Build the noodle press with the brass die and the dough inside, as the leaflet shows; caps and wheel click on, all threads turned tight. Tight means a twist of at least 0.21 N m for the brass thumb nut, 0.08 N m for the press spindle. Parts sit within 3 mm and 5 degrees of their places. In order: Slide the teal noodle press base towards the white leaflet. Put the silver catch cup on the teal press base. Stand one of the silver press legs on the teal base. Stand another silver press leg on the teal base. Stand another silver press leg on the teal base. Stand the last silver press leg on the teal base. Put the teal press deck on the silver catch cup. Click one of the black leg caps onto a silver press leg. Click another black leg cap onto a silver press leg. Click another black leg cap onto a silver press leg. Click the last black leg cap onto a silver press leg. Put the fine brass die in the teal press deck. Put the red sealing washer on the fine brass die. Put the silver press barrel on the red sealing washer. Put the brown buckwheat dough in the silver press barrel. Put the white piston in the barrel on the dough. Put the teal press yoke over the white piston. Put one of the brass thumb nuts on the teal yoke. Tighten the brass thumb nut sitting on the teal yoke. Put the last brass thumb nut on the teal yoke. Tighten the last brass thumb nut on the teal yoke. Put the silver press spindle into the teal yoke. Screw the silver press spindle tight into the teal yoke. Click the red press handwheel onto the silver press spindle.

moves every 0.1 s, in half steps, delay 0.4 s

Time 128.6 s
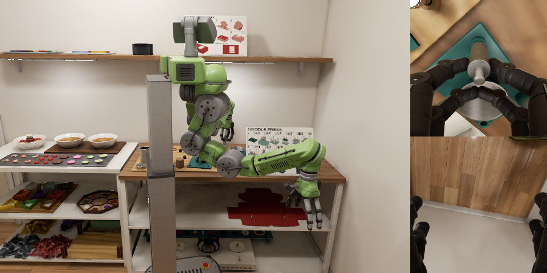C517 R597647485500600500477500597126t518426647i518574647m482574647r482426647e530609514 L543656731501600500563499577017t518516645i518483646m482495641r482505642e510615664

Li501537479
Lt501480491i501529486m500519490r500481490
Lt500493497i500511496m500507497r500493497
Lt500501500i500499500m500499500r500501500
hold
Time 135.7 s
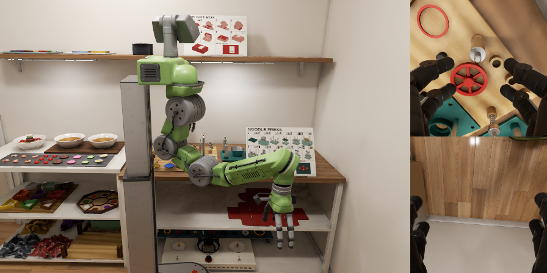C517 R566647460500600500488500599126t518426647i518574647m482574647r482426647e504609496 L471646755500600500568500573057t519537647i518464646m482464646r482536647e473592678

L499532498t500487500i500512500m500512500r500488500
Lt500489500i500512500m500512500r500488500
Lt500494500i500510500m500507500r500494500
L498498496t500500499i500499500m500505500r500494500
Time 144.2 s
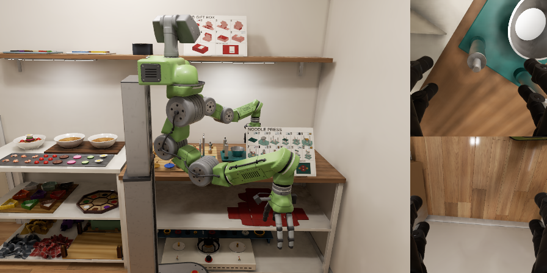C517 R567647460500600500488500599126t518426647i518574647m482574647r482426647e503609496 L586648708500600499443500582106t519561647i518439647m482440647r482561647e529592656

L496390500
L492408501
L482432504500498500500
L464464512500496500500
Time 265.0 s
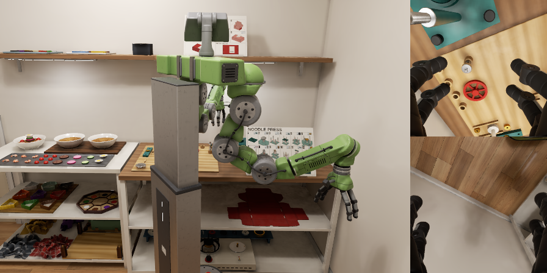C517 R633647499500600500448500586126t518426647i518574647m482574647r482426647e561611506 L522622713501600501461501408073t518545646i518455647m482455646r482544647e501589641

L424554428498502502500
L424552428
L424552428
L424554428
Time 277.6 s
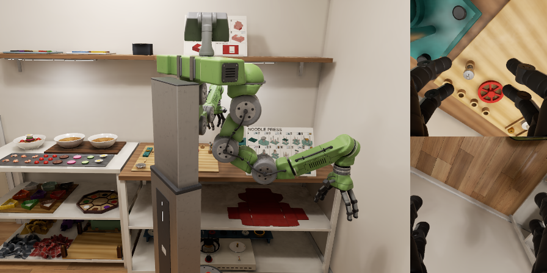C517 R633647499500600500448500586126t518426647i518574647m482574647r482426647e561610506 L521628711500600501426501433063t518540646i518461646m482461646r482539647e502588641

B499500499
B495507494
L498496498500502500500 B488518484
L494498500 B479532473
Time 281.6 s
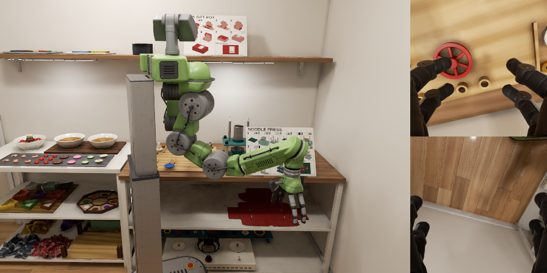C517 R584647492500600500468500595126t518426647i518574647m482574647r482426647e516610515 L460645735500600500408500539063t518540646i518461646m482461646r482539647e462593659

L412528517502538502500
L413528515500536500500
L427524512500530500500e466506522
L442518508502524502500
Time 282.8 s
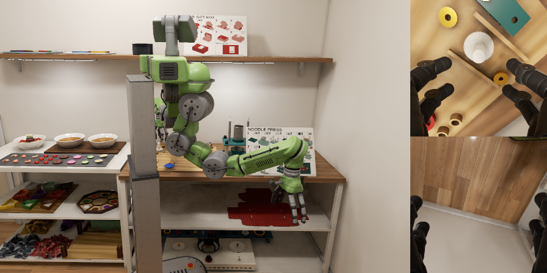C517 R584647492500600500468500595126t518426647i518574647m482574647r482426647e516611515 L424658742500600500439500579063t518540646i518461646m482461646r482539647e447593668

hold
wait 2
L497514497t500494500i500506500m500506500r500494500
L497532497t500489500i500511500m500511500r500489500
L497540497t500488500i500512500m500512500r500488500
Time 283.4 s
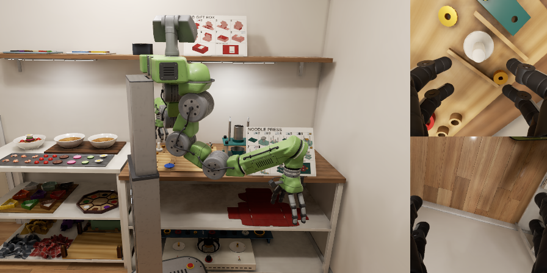C517 R584647492500600500468500595126t518426647i518574647m482574647r482426647e516611515 L425658742500600500439500579063t518540646i518461646m482461646r482539647e448593668

L498536498t500488500i500512500m500512500r500488500
L500522498t500488500i500512500m500512500r500488500
L499508496t500488500i500512500m500512500r500488500
Lt500488500i500512500m500512500r500488500
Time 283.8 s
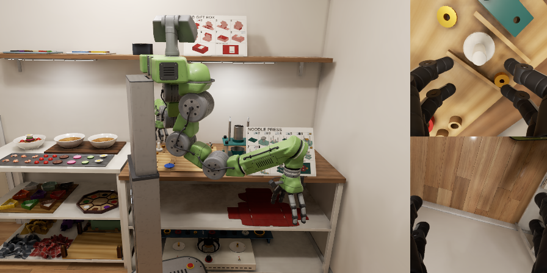C517 R584647492500600500468500595126t518426647i518574647m482574647r482426647e516611515 L424662742500600500439500579049t518532647i518467647m482467647r482533647e447595668

Lt500497499i500505499m500505499r500495499
Lt500490496i500515494m500514494r500485494
Lt500483491i500525487m500523488r500477488
Lt500478489i500530484m500527485r500472485
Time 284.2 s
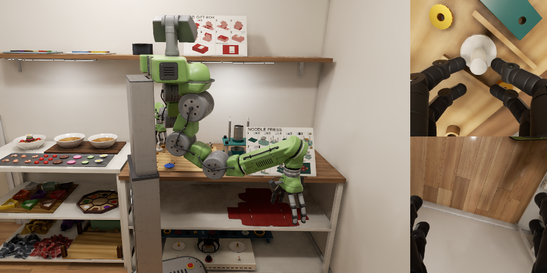C517 R584647492500600500468500595126t518426647i518574647m482574647r482426647e516611515 L424667742500600500439500579024t518520647i518479647m482479647r482521647e447597668

L500494498m500519490r500481489
L502474498t500479490i500530485m500519490r500481490
L507454496
L525448494500504500500
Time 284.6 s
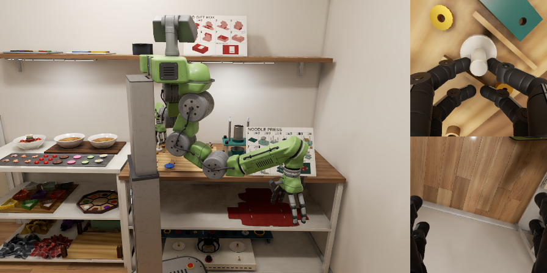C517 R584647492500600500468500595126t518426647i518574647m482574647r482426647e516611515 L424667742500600500439500579014t518515646i518485646m482493642r482506642e447597668

L547454492500506500500
L574456490500508500500
L592454490498510500500
L602452490498512498500
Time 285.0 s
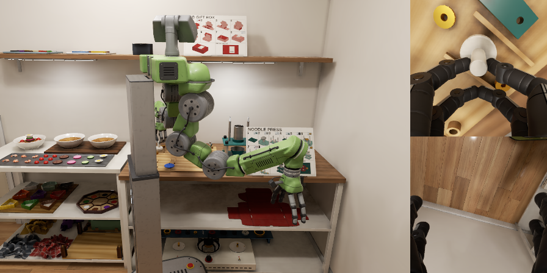C517 R584647492500600500468500595126t518426647i518574647m482574647r482426647e516611515 L425661741500600500439500579013t518514645i518485646m482495642r482505642e449595667

L603450492500512498500
L603450494500512498500
L603452494498510500500
L603452496498510500500
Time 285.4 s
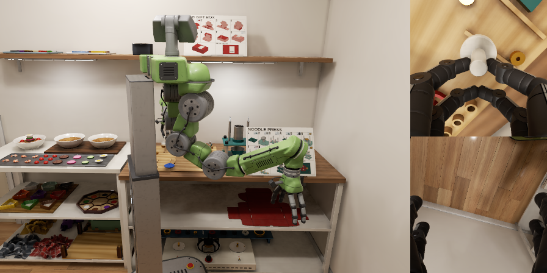C517 R584647492500600500468500595126t518426647i518574647m482574647r482426647e516611515 L442652740499600500444499583013t518514645i518485646m482495642r482505642e456593664

L603452496500510498500
L602450496500510498500
L602450496500510498500
L602450496500512498500
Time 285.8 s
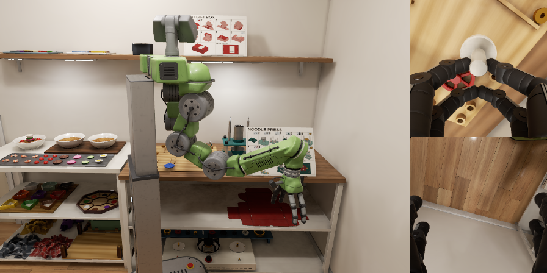C517 R584647492500600500468500595126t518426647i518574647m482574647r482426647e516611515 L461643739499600500450500587013t518514645i518485646m482495642r482505642e463591663

L602452496500512498500
L602452496500510500500
L601452494500510500500
L601450494500510498500
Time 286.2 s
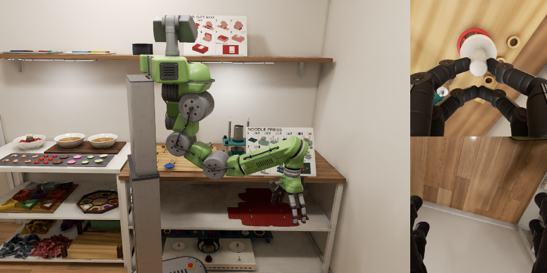C517 R584647492500600500468500595126t518426647i518574647m482574647r482426647e516611515 L485632739500600500458500591013t518514645i518485646m482495642r482505642e474584665

L601450492500510498500
L601450492502512500500e553474517
L600452490502512500500e557474516
L601450486502512498500e556464514
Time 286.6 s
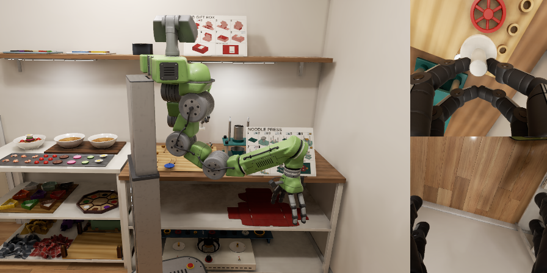C517 R584647492500600500468500595126t518426647i518574647m482574647r482426647e516611515 L507622738499600499465500594013t518514645i518485646m482495642r482505642e484577668

L601448484500512498500
L598452481500514498500e560464512
L597454477502514498500
L590464470502514500500
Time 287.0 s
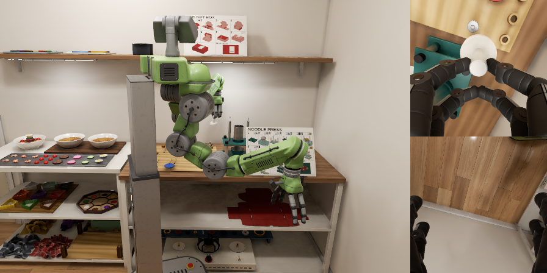C517 R584647492500600500468500595126t518426647i518574647m482574647r482426647e516611515 L526614737499600500472500596013t518514645i518485646m482495642r482505642e493572671

L580480464502514500500
L570506454500516498500
L560526448500516498500
L540536450500514500500
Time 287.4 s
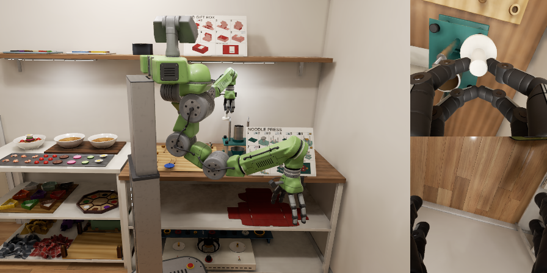C517 R584647492500600500468500595126t518426647i518574647m482574647r482426647e516611515 L550603733500600500483500599013t518514645i518485646m482495642r482505642e508561673

L522532458500510500500
L509518476500506498500
hold
hold
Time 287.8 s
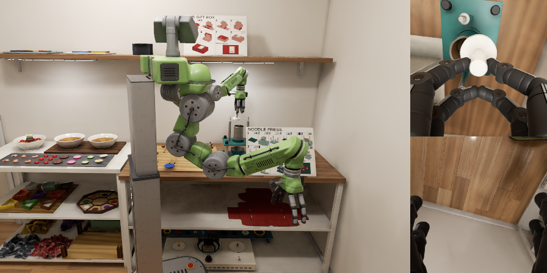C517 R584647492500600500468500595126t518426647i518574647m482574647r482426647e516611515 L563604725499600500493500600013t518514645i518485646m482495642r482505642e514563670

hold
hold
hold
L495498497
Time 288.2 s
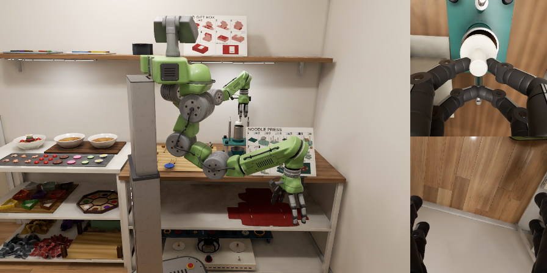C517 R584647492500600500468500595126t518426647i518574647m482574647r482426647e516611515 L567609720500600500498500600013t518514645i518485646m482495642r482505642e515567667

hold
hold
L498496498
hold
hold
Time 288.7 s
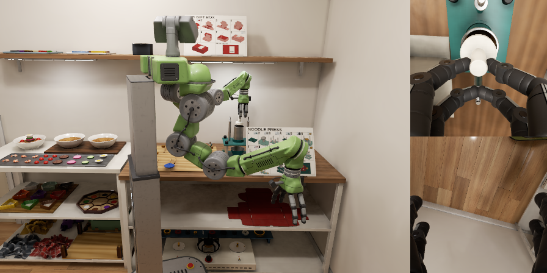C517 R584647492500600500468500595126t518426647i518574647m482574647r482426647e516611515 L566609720500600500497500600013t518514645i518485646m482495642r482505642e514568667

L496500499502500498500
L494504499
L494510499
L496514499e500508498
L498516498e500510498
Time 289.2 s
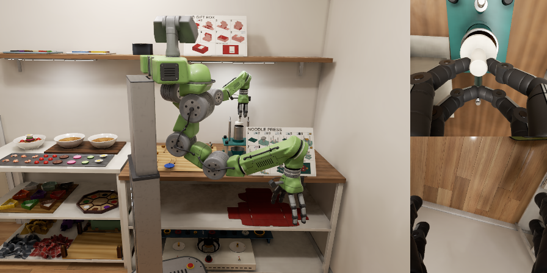C517 R584647492500600500468500595126t518426647i518574647m482574647r482426647e516611515 L566609720500600500497500600013t518514645i518485646m482495642r482505642e514568667

L500520498e500512498
L500530498
L498540498
L498544498
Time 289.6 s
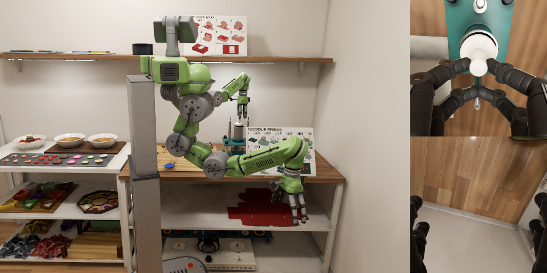C517 R584647492500600500468500595126t518426647i518574647m482574647r482426647e516611515 L566612720501600500497500600013t518514645i518485646m482495642r482505642e513570666

L498538498
L497524497
hold
hold
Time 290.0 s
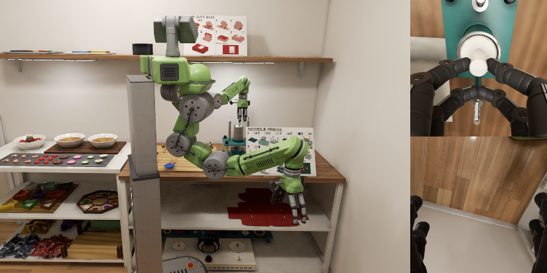C517 R584647492500600500468500595126t518426647i518574647m482574647r482426647e516611515 L566619720501600500498500600013t518514645i518485646m482495642r482505642e513576666

hold
Lt500484493i500523489m500514492r500485492
Lt500494498i500508497m500505498r500495498
Lt500501500i500499500m500499500r500501500
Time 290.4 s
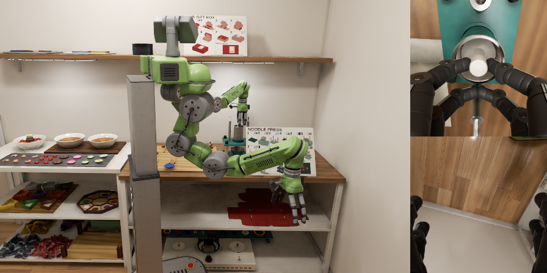C517 R584647492500600500468500595126t518426647i518574647m482574647r482426647e516611515 L566623720501600500497500600013t518514645i518485646m482495642r482505642e513578666

Lt500501500i500499500m500499500r500501500
Lt500502500i500499500m500499500r500502500
Lt500502500i500498500m500498500r500502500
Lt500506500i500495500m500492501r500508501
Lt500512500i500488500m500483502r500517502
Lt500517500i500484500m500477503r500523503
Lt500519501i500481501m500475503r500525503
Lt500520501i500481501m500479502r500521502
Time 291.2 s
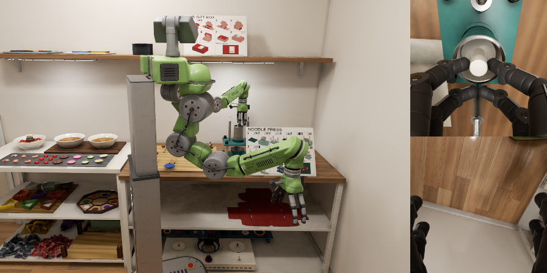C517 R584647492500600500468500595126t518426647i518574647m482574647r482426647e516611515 L566623720501600500497500600019t518517646i518482646m482492643r482508643e513578666

Li500481501m500486501
Lt500504500i500482500r500507500
Li500485499
L497498497i500488499r500502500
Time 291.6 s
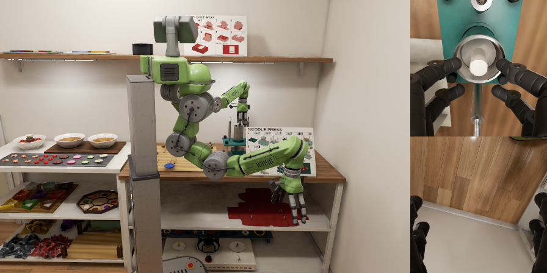C517 R584647492500600500468500595126t518426647i518574647m482574647r482426647e516611515 L566623720501600500497500600051t518536647i518469646m482468646r482532646e513578666

L497476497
L491454498i500501500
L476450495i500508501
L458466493i500509501
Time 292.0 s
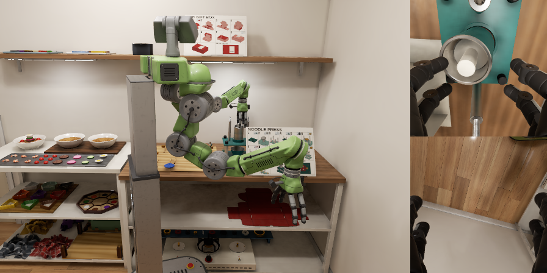C517 R584647492500600500468500595126t518426647i518574647m482574647r482426647e516611515 L566623720501600500498500600072t518544647i518455646m482458647r482542647e513578666

L433482494500496500500
L412496499500492500500
L396514502498490500500
L391530507498488502500
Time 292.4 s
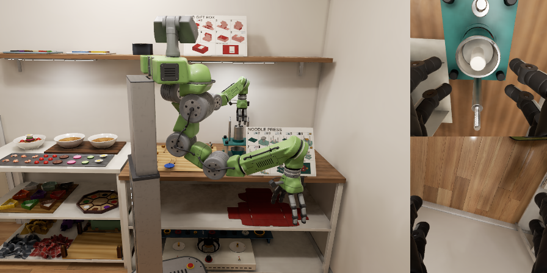C517 R584647492500600500468500595126t518426647i518574647m482574647r482426647e516611515 L563616720501600500497500600075t518543647i518452646m482458647r482543647e510574665

L390538510498486502500
L390538512498484502500e440524480
L390538512498482502500e443520482
L390538514498480502500e447524483
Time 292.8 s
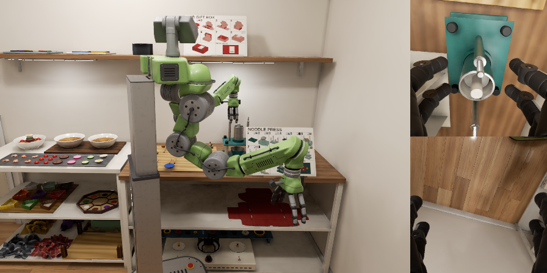C517 R584647492500600500468500595126t518426647i518574647m482574647r482426647e516611515 L545616720502600501492499600071t518543647i518456647m482458647r482543647e497579661

L390540514500478502500
L390538514500478500500
L390538512500478502500
L392536511498476502500
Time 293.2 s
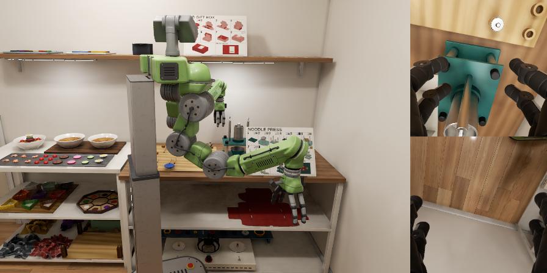C517 R584647492500600500468500595126t518426647i518574647m482574647r482426647e516611515 L525623722501600500482500598071t518543647i518456647m482458647r482543647e488583658

L391536509498474502500
L390538510500474502500
L391538507500472502500
L391538507500470500500
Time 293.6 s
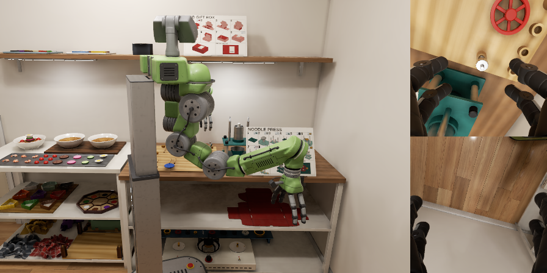C517 R584647492500600500468500595126t518426647i518574647m482574647r482426647e516611515 L499633725501600500464500593071t518543647i518456647m482458647r482543647e475591654

L391536505500470500500e465518497
L390538503500468502500e465516497
L392536501500466502500
L391538499500464502500
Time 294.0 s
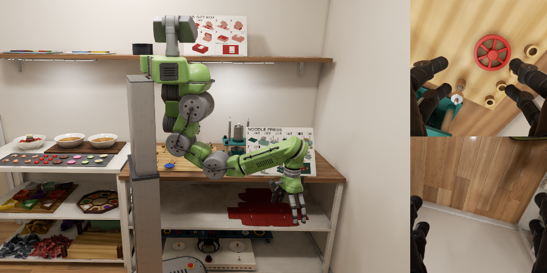C517 R584647492500600500468500595126t518426647i518574647m482574647r482426647e516611515 L479640727500600500449500586071t518543647i518456647m482458647r482543647e469596653

L391536497500464502500
L390538493500462502500
L394536490502462502500
L399534487502462502500
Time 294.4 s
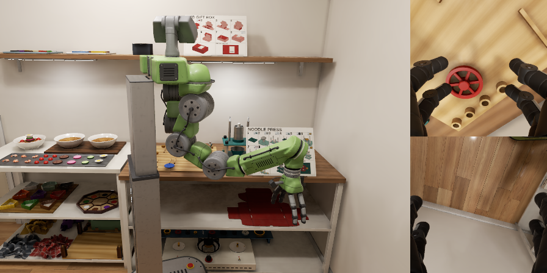C517 R584647492500600500468500595126t518426647i518574647m482574647r482426647e516611515 L457648728500600500430501572071t518543647i518456647m482458647r482543647e461600653

L404532484500460500500
L408532481500460500500
L411530478500460502500
L417530477500462502500
